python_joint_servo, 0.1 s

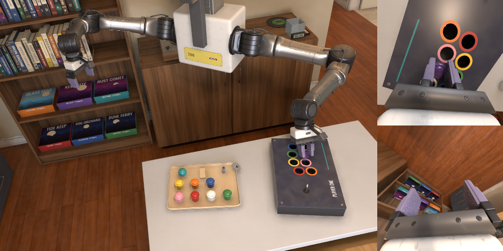R joints 115 56 -102 93 105 -97 122, 535 -357 1088, 2 2 -100, 100 7 2, 94. L joints 110 100 -118 114 -117 71 60, 388 599 897, 32 26 -91, 64 -77 0, 23. Torso joints 338. Base. Camera 1331 726 1860, -62 -43 -66, -49 86 -10
right.servo_j([2.011, 0.981, -1.789, 1.624, 1.825, -1.688, 2.131])
right.gripper.move(0.094)
left.servo_j([1.921, 1.738, -2.056, 1.989, -2.039, 1.234, 1.041])
left.gripper.move(0.023)
torso.move(0.338)
base.move(0.000, 0.000, 0.000)

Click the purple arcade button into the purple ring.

right.servo_j([2.015, 0.981, -1.788, 1.622, 1.827, -1.693, 2.130])
left.servo_j([1.919, 1.736, -2.039, 1.983, -2.026, 1.247, 1.031])
left.gripper.move(0.012)
torso.move(0.337)
